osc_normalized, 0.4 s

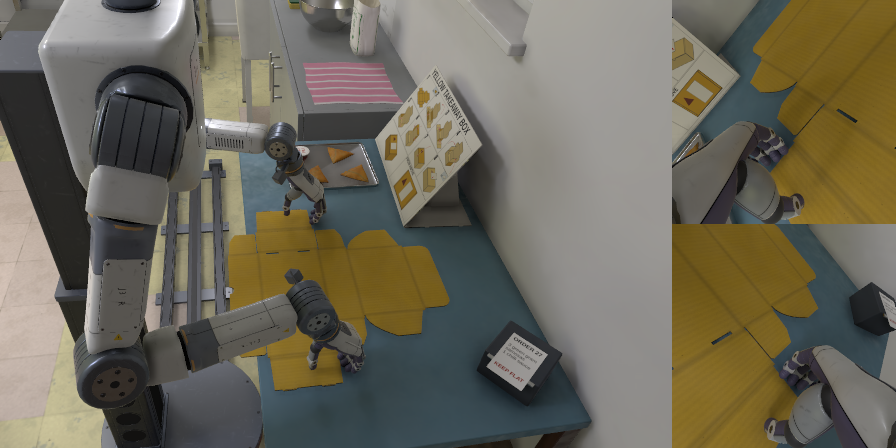R 352 -212 822, -21 -6 -97, 93 28 -22, 52, tips 14 13 124, 22 82 125, 4 80 125, -12 81 122, -27 83 109. L 341 236 823, -23 6 -97, -95 21 24, 53, tips 15 -13 124, 21 -82 125, 4 -80 125, -12 -81 122, -27 -83 109. Base. Camera 196 -828 1761, 17 73 -67, 99 -15 8

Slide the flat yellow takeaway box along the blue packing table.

[-0.282, -0.011, 0.002, 0.000, -0.001, -0.038, -0.08, 0.000, 0.000, 0.000, -0.004, -0.007, 0.006, 0.000, 0.000, 0.000, 0.000, 0.000, 0.000, 0.000, 0.000, 0.000, -0.243, -0.012, 0.004, -0.001, 0.000, -0.032, -0.08, 0.000, 0.000, 0.000, -0.003, 0.005, 0.006, 0.000, 0.000, 0.000, 0.000, 0.000, 0.000, 0.000, 0.000, 0.000, 0.000, 0.000, 0.000]
